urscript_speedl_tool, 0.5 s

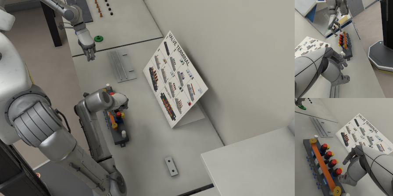R -116 1094 736, 0 100 0, 65 0 76, 22, tips 14 24 134, 17 79 136, 7 45 74, -11 43 67. L -300 1078 1081, 0 100 0, -60 0 80, 29, tips 15 -28 134, 26 -73 136, 6 -73 136, -11 -43 71. Base. Camera 1221, 2 80 60, 100 -2 0

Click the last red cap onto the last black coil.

speedl(in_tool([-0.094, 0.086, -0.151, 0.00, 0.00, -0.73]), a=5) # right
rq_move(154) # right
set_thumb([-0.003, -0.017, 0.000]) # right
set_index([0.000, 0.017, 0.000]) # right
set_middle([0.000, 0.003, 0.006]) # right
set_ring([0.000, 0.000, 0.005]) # right
speedl(in_tool([0.000, 0.000, 0.000, 0.00, 0.00, 0.00]), a=5) # left
rq_move(184) # left
set_thumb([0.000, 0.000, 0.000]) # left
set_index([0.000, 0.000, 0.000]) # left
set_middle([0.000, 0.000, 0.000]) # left
set_ring([0.000, 0.000, 0.000]) # left
set_base([0.000, 0.000, 0.000])
